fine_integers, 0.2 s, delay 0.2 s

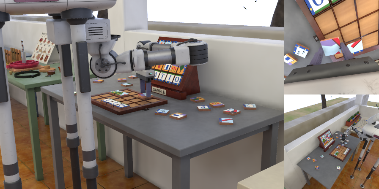R 504 233 68, 0 1 -100, -6 100 1, 55. Base. Camera -146 -1365 512, 36 90 -25, 93 -37 -3
50375,23320,6841,917,-31366,-86,5526,0,0,0

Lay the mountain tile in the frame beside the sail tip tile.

48317,30249,5557,3795,-31216,-76,5037,-18,10,1
